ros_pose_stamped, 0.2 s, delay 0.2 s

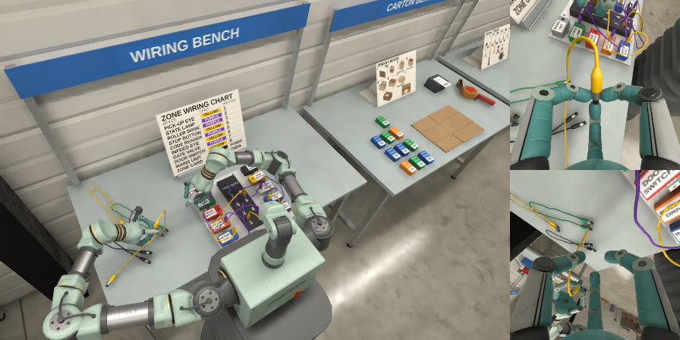R 468 76 212, 3 53 -85, -98 -14 -12, 34, tips 0 -25 146, 22 13 146, -22 12 147. L 416 251 202, 7 -73 -68, -66 -55 51, 13, tips 0 17 131, 13 -7 131, -10 -6 131. Base. Camera -242 334 1332, 49 -40 -77, -54 -84 9
right_pose: {position: {x: 0.4681, y: 0.0762, z: 0.2116}, orientation: {x: -0.737, y: 0.619, z: 0.162, w: 0.221}}
right_gripper: {position: 0.0341}
right_thumb: {thumb_x: 0.0000, thumb_y: -0.0250, thumb_z: 0.1464}
right_index: {index_x: 0.0217, index_y: 0.0126, index_z: 0.1464}
right_middle: {middle_x: -0.0218, middle_y: 0.0123, middle_z: 0.1466}
left_pose: {position: {x: 0.4156, y: 0.2506, z: 0.2016}, orientation: {x: 0.863, y: -0.311, z: 0.171, w: 0.359}}
left_gripper: {position: 0.0126}
left_thumb: {thumb_x: 0.0000, thumb_y: 0.0167, thumb_z: 0.1308}
left_index: {index_x: 0.0125, index_y: -0.0068, index_z: 0.1306}
left_middle: {middle_x: -0.0104, middle_y: -0.0059, middle_z: 0.1306}
base: {forward: 0.0000, left: 0.0000, turn_left: 0.000}

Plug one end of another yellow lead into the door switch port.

right_pose: {position: {x: 0.4350, y: 0.1386, z: 0.2333}, orientation: {x: -0.885, y: 0.238, z: 0.088, w: 0.391}}
right_gripper: {position: 0.0339}
right_index: {index_x: 0.0212, index_y: 0.0125, index_z: 0.1464}
right_middle: {middle_x: -0.0213, middle_y: 0.0121, middle_z: 0.1465}
left_pose: {position: {x: 0.4315, y: 0.2265, z: 0.1500}, orientation: {x: 0.814, y: -0.468, z: 0.169, w: 0.301}}
left_gripper: {position: 0.0000}
left_thumb: {thumb_x: 0.0010, thumb_y: 0.0077, thumb_z: 0.1255}
left_index: {index_x: 0.0023, index_y: 0.0050, index_z: 0.1196}
left_middle: {middle_x: -0.0075, middle_y: -0.0043, middle_z: 0.1293}
base: {forward: 0.0001, left: 0.0001, turn_left: 0.000}
